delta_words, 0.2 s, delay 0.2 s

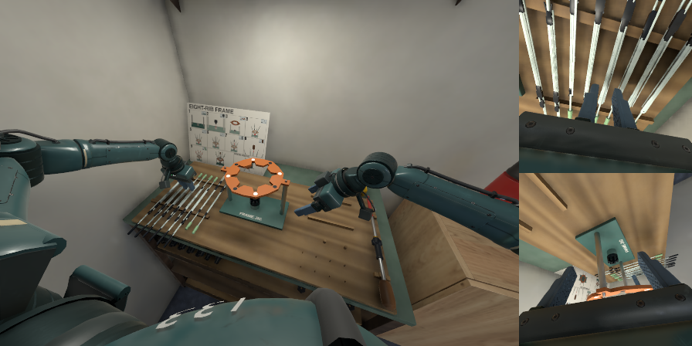R 141 394 343, -48 82 32, -56 0 -83, 95. L -292 505 511, 7 98 18, -95 1 31, 22. Base. Head 19 40. Camera 1328, 0 64 77, 100 0 0

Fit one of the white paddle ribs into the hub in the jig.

R right 0 L right 1 down 18 away 4 B500500500 E500500
